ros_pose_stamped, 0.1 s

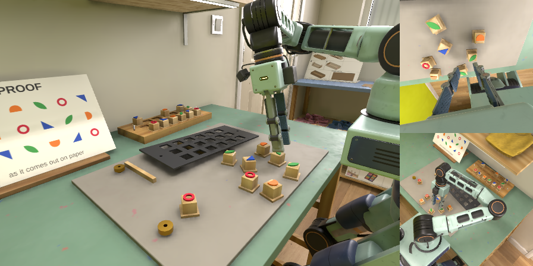R 229 164 88, -25 -4 -97, 13 -99 1, 41. Base. Camera 27 672 301, 63 -69 -36, -74 -67 0
pose: {position: {x: 0.2290, y: 0.1636, z: 0.0878}, orientation: {x: 0.990, y: 0.066, z: -0.126, w: 0.011}}
gripper: {position: 0.0408}
base: {forward: 0.0000, left: 0.0000, turn_left: 0.000}

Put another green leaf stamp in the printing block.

pose: {position: {x: 0.1976, y: 0.1749, z: 0.0796}, orientation: {x: 0.986, y: 0.099, z: -0.130, w: 0.011}}
base: {forward: 0.0000, left: 0.0002, turn_left: 0.000}
